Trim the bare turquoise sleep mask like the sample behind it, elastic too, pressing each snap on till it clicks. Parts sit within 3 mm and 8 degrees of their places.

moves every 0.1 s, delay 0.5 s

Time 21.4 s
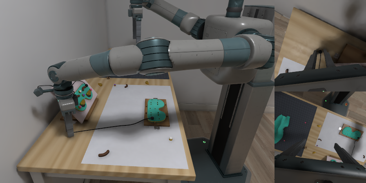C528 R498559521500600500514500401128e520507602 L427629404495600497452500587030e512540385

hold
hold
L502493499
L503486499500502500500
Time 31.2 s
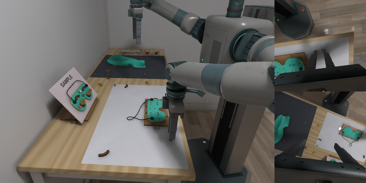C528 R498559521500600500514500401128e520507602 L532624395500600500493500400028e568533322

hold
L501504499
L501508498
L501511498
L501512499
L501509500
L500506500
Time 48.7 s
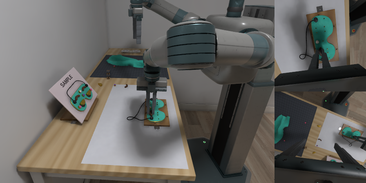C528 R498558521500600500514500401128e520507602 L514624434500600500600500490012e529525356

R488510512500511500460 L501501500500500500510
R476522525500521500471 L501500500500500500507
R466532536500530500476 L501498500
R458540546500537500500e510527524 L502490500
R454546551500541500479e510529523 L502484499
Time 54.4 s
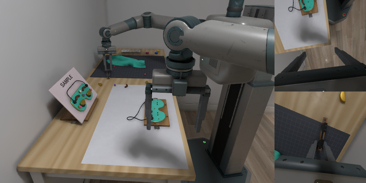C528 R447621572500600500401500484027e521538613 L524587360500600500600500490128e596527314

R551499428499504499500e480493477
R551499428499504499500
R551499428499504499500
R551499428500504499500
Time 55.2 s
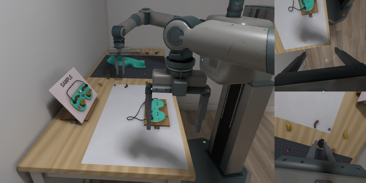C528 R475616531500600500400500492027e513532604 L524587359500600500600500490128e596527314

R551499429499504499500
R551499429499504499500
R551499429499504499500
R551499430499504500500e482498415
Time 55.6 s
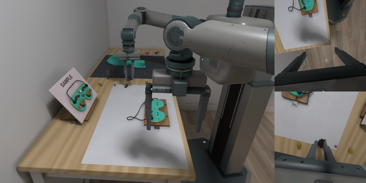C528 R491616508500600501400500497027e503529588 L524587359500600500600500490128e596527314

R550499432499504500500e488497413
R548500436499504500500
R539507447
R529514462
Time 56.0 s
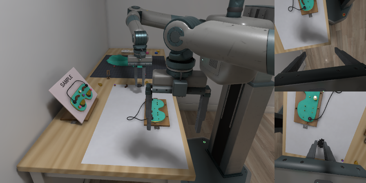C528 R506615485500600500400500501027e494528564 L524587359500600500600500490128e596527314

R517516478499501500500
R509514490
R504510497
hold
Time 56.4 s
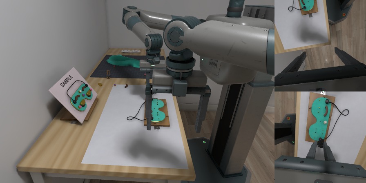C528 R520615466500600500400500505027e491527543 L524587359500600500600500490128e596527314

R501503500
hold
hold
hold
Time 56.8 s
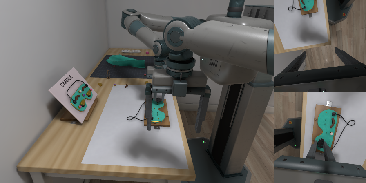C528 R527620456500600500400500507027e490530530 L524587359500600500600500490128e596527315

hold
hold
R500499502
hold
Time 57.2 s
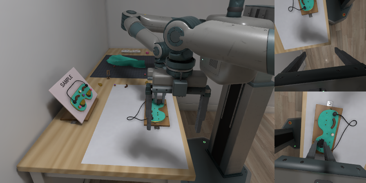C528 R527622456500600500400500507027e490532529 L524587359500600500600500490128e596527315

hold
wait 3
R501500501
hold
hold
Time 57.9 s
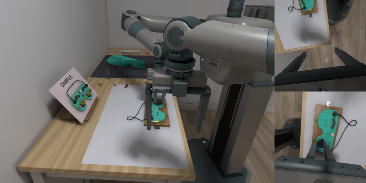C528 R527622456500600500400500507027e490532529 L524587359500600500600500490128e596527314

hold
R501501502
R501502502
R501503502
R501504501
R501504501
R501504501
R501503501
R501503501
hold
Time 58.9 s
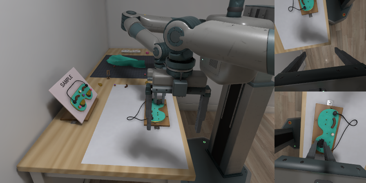C528 R527623456500600500400500507027e490533529 L524587359500600500600500490128e596527315

hold
hold
hold
R501500501500500500510
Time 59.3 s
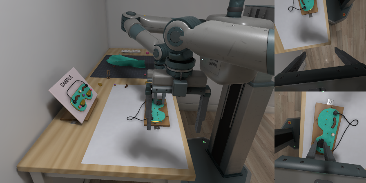C528 R527624456500600500400500507027e490533529 L524587359500600500600500490128e596527315

R501500501500500500507
hold
hold
R500496501
R501489501
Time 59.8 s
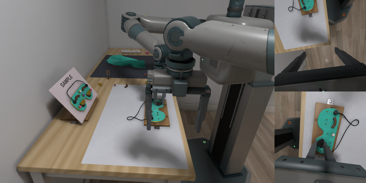C528 R527625456500600500400500507027e490534529 L524587359500600500600500490128e596527315

R497482505
R493476512
R482476525500499500508e502482533
R470480540e503484552
R459488553500498500500
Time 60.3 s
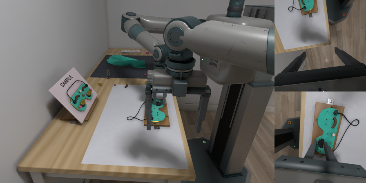C528 R527625456500600500400500507034e490534529 L524587359500600500600500490128e596527315

R453493562500497500500
R450497566500497500500
R449499568500497500500
R448500568501497500500e521503575
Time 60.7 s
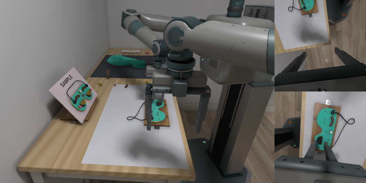C528 R525618459500600500400500507039e490530534 L524587359500600500600500490128e596527315

R448500568501497500500
R448500568501497501500
R448499568500497501500
R448499569500497501500e527506553
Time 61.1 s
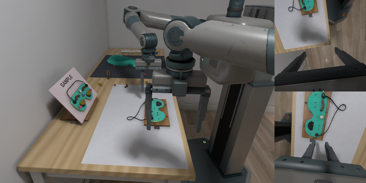C528 R511615476500600499400500504042e492528557 L524587359500600500600500490128e596527315

R448500569e526505546
R448500569501497500500
R447500569501497501500
R447499568501497501500
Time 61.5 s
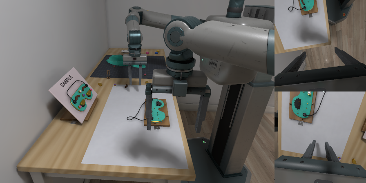C528 R492616500501600499400501500042e502530585 L524587359500600500600500490128e596527314

R448499568500497501500
R449499567500497501500e512505516
R450500566500497501500
R456504558
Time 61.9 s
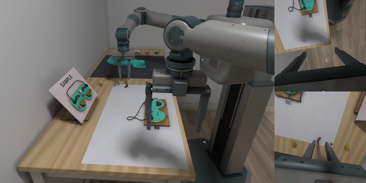C528 R475616522501600499400501497042e510532599 L524587359500600500600500490128e596527314

R466512545501498501500
R478517530
R488517516
R495512506
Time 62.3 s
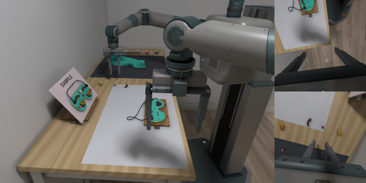C528 R458616543501600499400501494042e515534606 L524587360500600500600500490128e596527314

R499508502
hold
hold
hold
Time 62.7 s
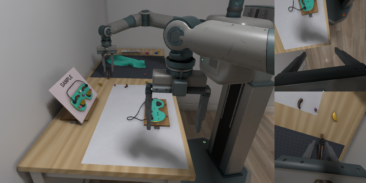C528 R448619557501600499400501492042e515537607 L524587360500600500600500490128e596527314

hold
hold
hold
hold
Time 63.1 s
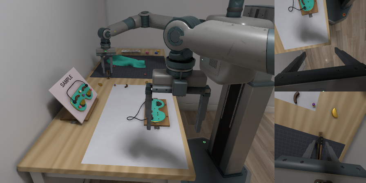C528 R447622558500600500400500492042e515538607 L524587360500600500600500490128e596527314

R501499499
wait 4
R502502498500494500500
R502504497500490500500
R502506496500488500500
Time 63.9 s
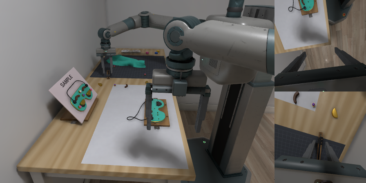C528 R447622558500600500400500492042e515538607 L524587360500600500600500490128e596527314

R502508497500490500500
R502509498500493500500
R501510499
R501509500
hold
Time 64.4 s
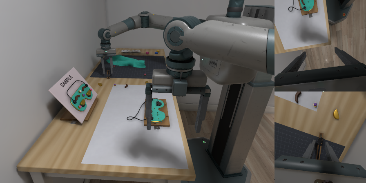C528 R447623557500600500401500484042e514539606 L524587360500600500600500490128e596527314

R501503501
hold
R501500500500500500460
R501500500500500500460
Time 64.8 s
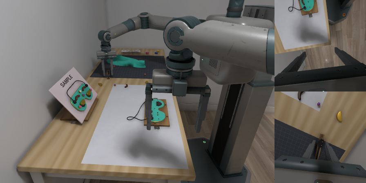C528 R447626556500600500402500478042e514540606 L524587360500600500600500490128e596527314

R501500500500500500462
hold
hold
hold
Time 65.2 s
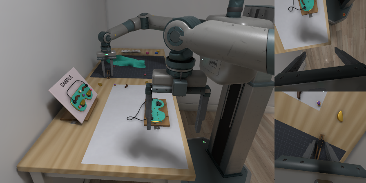C528 R447628556500600500402500478038e514541606 L524587360500600500600500490128e596527314

R501493500
R502486499
R506478493
R512473483500501500500e500484498
R522472466500503500500
R532474450500504500500
R541481437500504500500
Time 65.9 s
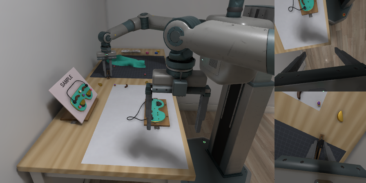C528 R447626556500600500402500478028e514540606 L524587360500600500600500490128e596527314

R545489431500505499500
R547495428499505499500e480492471
R548498427499505499500e478493467
R549499426499505500500e476492461
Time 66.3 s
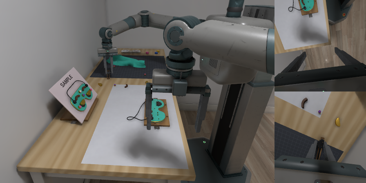C528 R453618547500600500402500480028e514535605 L524587360500600500600500490128e596527314

R549499426499505500500e474494454
R549499426499505499500e473494448
R548499427499505499500
R548499427499505499500
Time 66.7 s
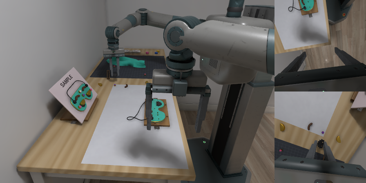C528 R466616525500600500401500485028e508532597 L524587359500600500600500490128e596527314

R549499427499505500500
R549499427499505500500e479496429
R549499427500505500500e482496424
R548499427500505500500e486496421
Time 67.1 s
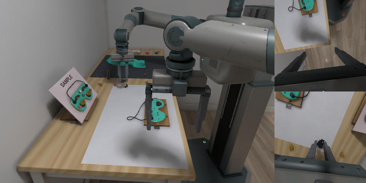C528 R480616504500600500400500490028e502530587 L524587359500600500600500490128e596527314

R548499427499505499500e491498419
R548499427499505500500
R548499427499505500500
R547499429499505500500
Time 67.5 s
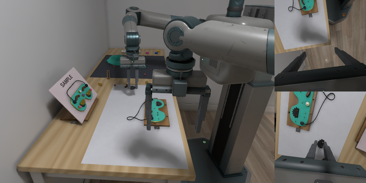C528 R494616481500600500400500496028e494529566 L524587359500600500600500490128e596527314

R545500433499505500500
R537507446499504500500
R528513460499503500500
R516516477
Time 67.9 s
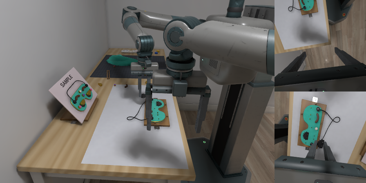C528 R511615454500600500400500502028e491527534 L524587359500600500600500490128e596527315

R508514490
R503510497
R502506500
hold
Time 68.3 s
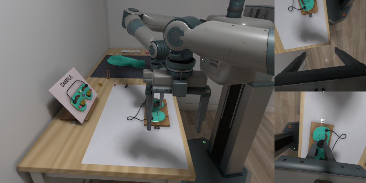C528 R523617435500600500400500507028e493529512 L524587359500600500600500490128e596527315

hold
hold
hold
hold
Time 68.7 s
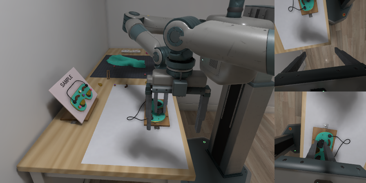C528 R525621432500600500400500508028e494532508 L524587359500600500600500490128e596527315

hold
R500499502
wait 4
R501500501
hold
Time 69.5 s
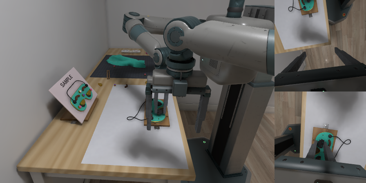C528 R525622432500600500400500508028e494532509 L524587359500600500600500490128e596527315

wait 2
R501501501500499500500
R500502501500498500500
R500503501
R500504500
R501504501
R501503501
R501503501
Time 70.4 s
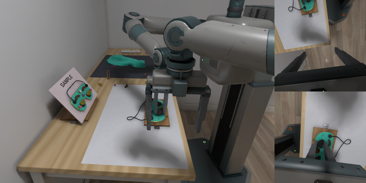C528 R525622433500600500400500507028e494533508 L524587359500600500600500490128e596527315

R501504501
R501504501
hold
hold
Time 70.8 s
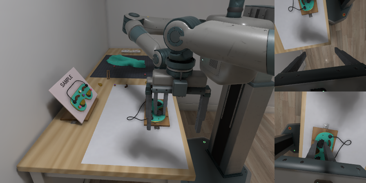C528 R525623432500600500400500506028e494533508 L524587359500600500600500490128e596527315

hold
R501499501500499500510
R501499501500499500507
hold
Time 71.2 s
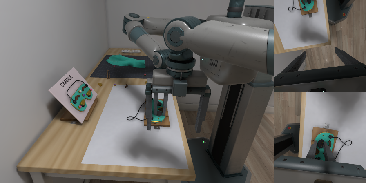C528 R525625432500600500400500506028e494534508 L524587359500600500600500490128e596527315

hold
R501496501
R501490501
R500482505
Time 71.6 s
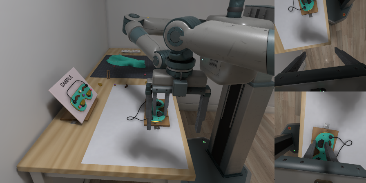C528 R525625432500600500400500505036e494534508 L524587359500600500600500490128e596527315

R498476514
R494476529500499500500e495482530
R490480548500498500500e492483549
R488487564500496500500e492486562
R487493574500496500500
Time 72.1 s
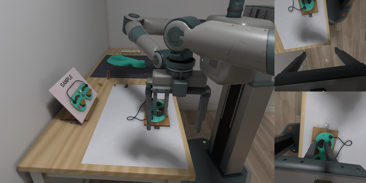C528 R525623432500600500400500505035e494533509 L524587359500600500600500490128e596527315

R487497579500495500500
R488499581500495500500
R490499583501495500500
R491499583501496500500e512499586
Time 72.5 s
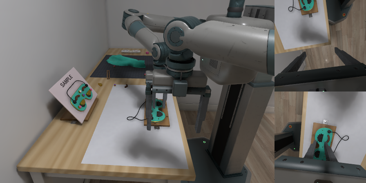C528 R523616442500600500400500504035e492527521 L524587359500600500600500490128e596527315

R492499583501496500500e518500587
R493500583501496500500e525500588
R495500583501495500500e531504589
R496500583501495500500e539504590
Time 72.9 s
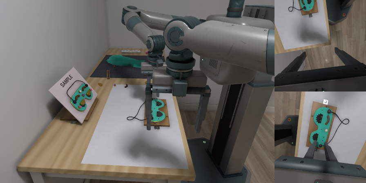C528 R518615466500600499400500498035e491527548 L524587359500600500600500490128e596527314

R498502582501495500500e545508586
R499506580501496500500e551511584
R500512570501496500500
R501518554
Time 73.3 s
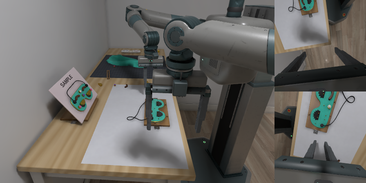C528 R515615492500600499400500494035e498527577 L524587359500600500600500490128e596527314

R502520536
R501518520501499500500
R501513509
R501508503
